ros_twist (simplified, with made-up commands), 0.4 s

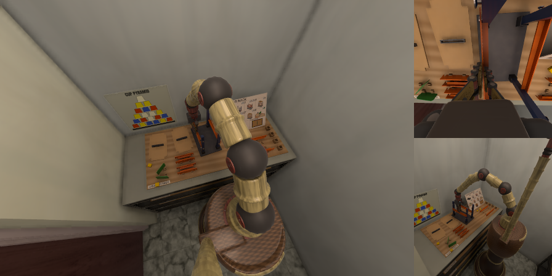R 663 95 177, -8 0 -100, 7 -100 0, 2. Base. Camera 49 175 1053, 51 -14 -85, -26 -96 0

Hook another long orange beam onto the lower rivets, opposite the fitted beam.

twist: {linear: {x: -0.007, y: -0.002, z: -0.043}, angular: {x: 0.02, y: -0.17, z: 0.02}}
gripper: {position: 0.000}
cmd_vel: {linear: {x: 0.000, y: 0.000}, angular: {z: 0.000}}
